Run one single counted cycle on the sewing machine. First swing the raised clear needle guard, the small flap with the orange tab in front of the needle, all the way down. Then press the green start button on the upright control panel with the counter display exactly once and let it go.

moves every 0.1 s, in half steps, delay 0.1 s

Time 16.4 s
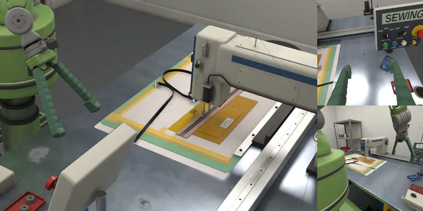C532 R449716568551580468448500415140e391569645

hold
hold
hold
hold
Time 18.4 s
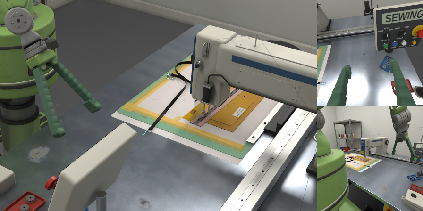C532 R449716568551580468448500415140e391569645

hold
hold
hold
hold
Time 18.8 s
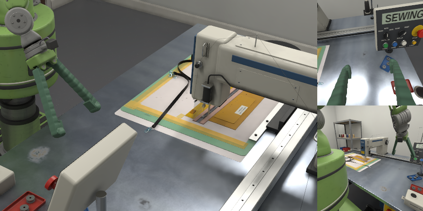C532 R449716568551580468448500415140e391569645

hold
hold
hold
hold
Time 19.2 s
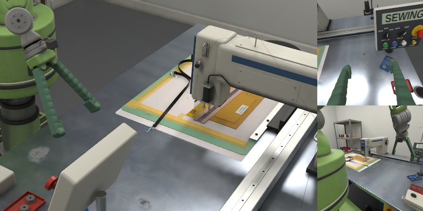C532 R449716568551580468448500415140e391569645

hold
hold
hold
hold
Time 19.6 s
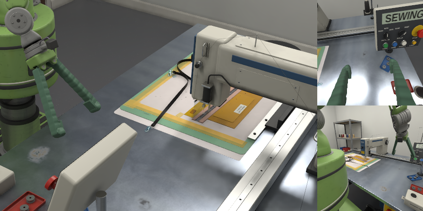C532 R449716568551580468448500415140e391569645

hold
hold
hold
hold
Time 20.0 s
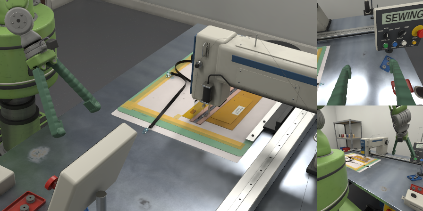C532 R449716568551580468448500415140e391569645

hold
hold
hold
hold
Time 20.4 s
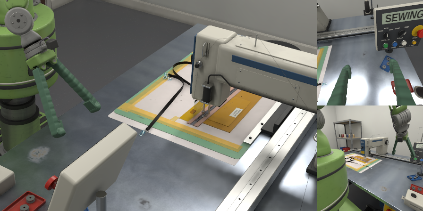C532 R449716568551580468448500415140e391569645

hold
hold
hold
hold
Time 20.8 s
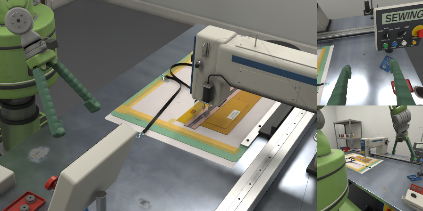C532 R449716568551580468448500415140e391569645

hold
hold
hold
hold
